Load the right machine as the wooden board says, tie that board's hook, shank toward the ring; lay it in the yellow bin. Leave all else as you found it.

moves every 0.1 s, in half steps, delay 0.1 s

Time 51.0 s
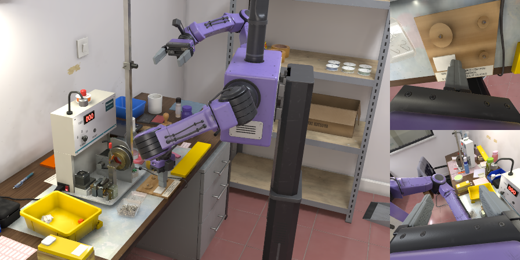C525 R476625658455529416413510549094e557608766 L473752653500600500569500573000e469666575

L486514509
L495512503
hold
hold
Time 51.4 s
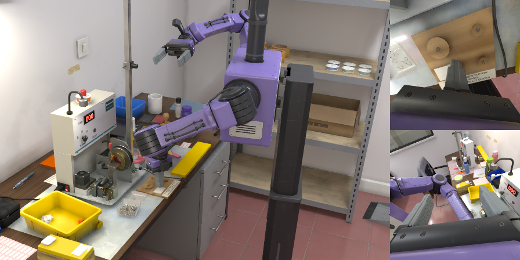C525 R476625658455529416413510549094e557608766 L470754654500600499577500564000e469666577

hold
hold
hold
L502500499
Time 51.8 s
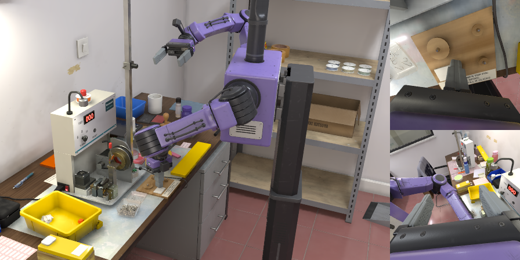C525 R476625658455529415413510549094e557608766 L470754654500600500577500564000e469666577

L503500496
L507500492
L508500489
L510500489
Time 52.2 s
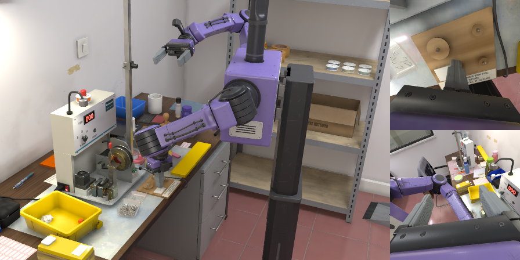C525 R476625658455529415413510549094e557609766 L471754654500600500577500564000e469666577

L505496493
L505490496500498500510
L508488494500486500507
L517488490500474500506
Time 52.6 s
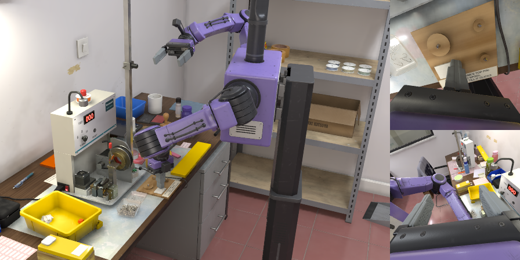C525 R476625658455529415413510549094e557609766 L472754653500600500577500564003e469666576

L525492483500462500500
L530494479500458500503
L532496478500456500500
L532496478500454500503
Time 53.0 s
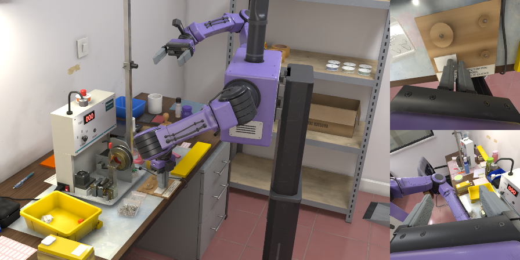C525 R476625658455529415413510549094e557609766 L475752651500600500566500575011e469666573

L533496480500454500500
L531496481500456500500
L522498485500468500500
hold
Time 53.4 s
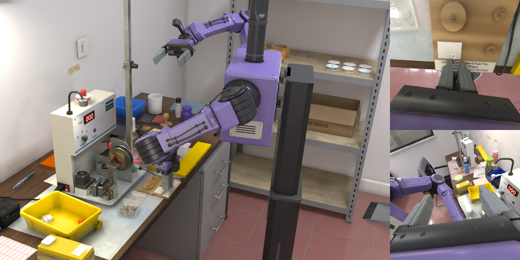C525 R476625658455529415413510549094e557609766 L479751648500600500548500587014e470668569

L507500497500492500500
hold
L502500499
hold
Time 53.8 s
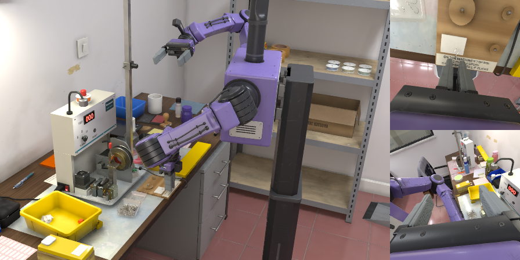C525 R476625658455529415413510549094e557609766 L481751646500600500538500592014e471669568

L499502498
L498512501
L496522502
L493522503500498500500
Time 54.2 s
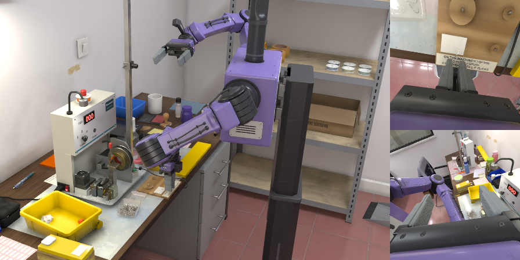C525 R476625658455529415413510549094e557609766 L481752646500600500538500592014e471669568

L491516504
L491508504
hold
hold
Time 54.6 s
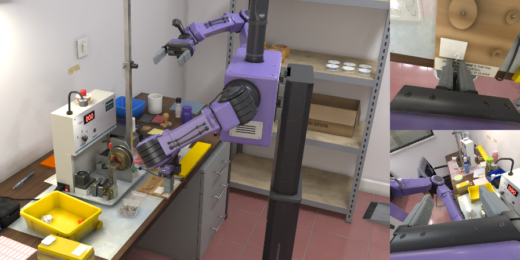C525 R476625658455529415413510549094e557608766 L480754647500600500537500593014e472670569

hold
hold
L500500500500500500497
L500500500500500500496
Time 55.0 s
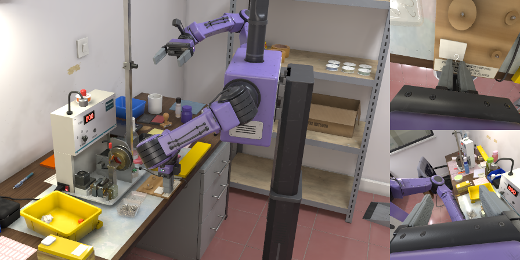C525 R476625658455529415413510549094e557608766 L480755647500600500537500593014e472670569

hold
L500500500500500500497
hold
L500500500500500500497
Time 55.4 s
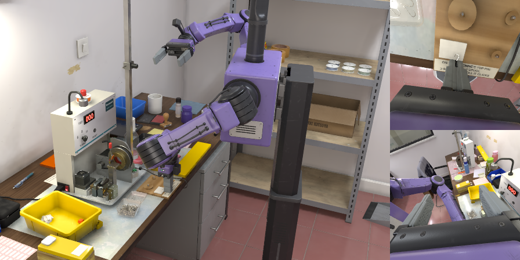C525 R476625658455529415413510549094e557609766 L480755647500600500537500593003e472670569

L500496500
L502492499
L494482501
L481470507
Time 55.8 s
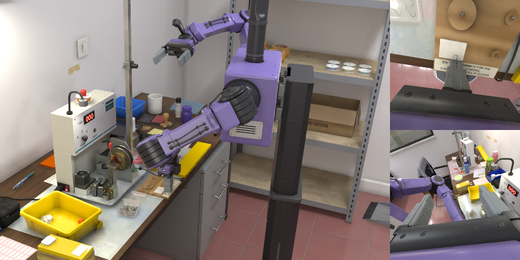C525 R476625658455529415413510549094e557609766 L480754647500600500537500593000e472670569

L476468509
L480476510
hold
hold
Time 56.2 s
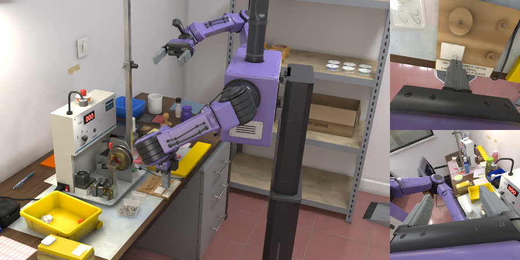C525 R476625658455529415413510549094e557609766 L477750648500600500537500593000e470668569

hold
hold
L501482484496472497500
L501466469493442495500e506502466
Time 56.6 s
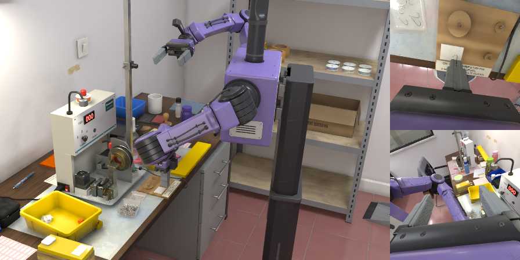C525 R476625658455529415413510549094e557609766 L477750648500600500537500593000e470668569

L484446457492418493500
L461434452493408495500
L438424454495406498500
L422418462497406499500
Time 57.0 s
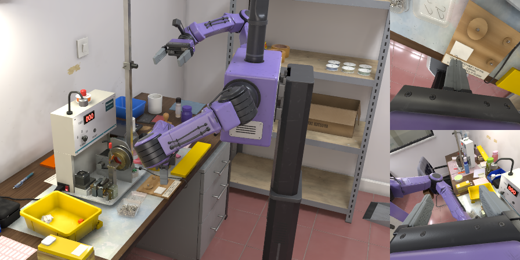C525 R476625658455529415413510549094e558609766 L475743643503600498504502600000e471667563

L414412482499408503500
L412410502501414506500
L409418510502420508500
L404430504501426511500
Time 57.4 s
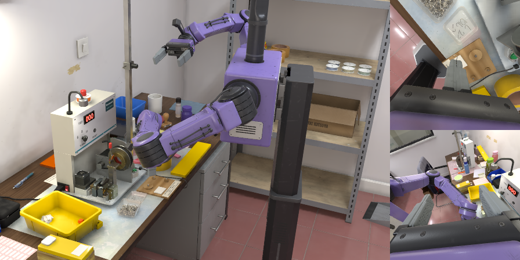C525 R476625658455529415413510549094e558609766 L462730639504600499457503590000e470663558

L400448481500432509500
L398466462497434508500
L402478467499428503500
L414488483502426499500
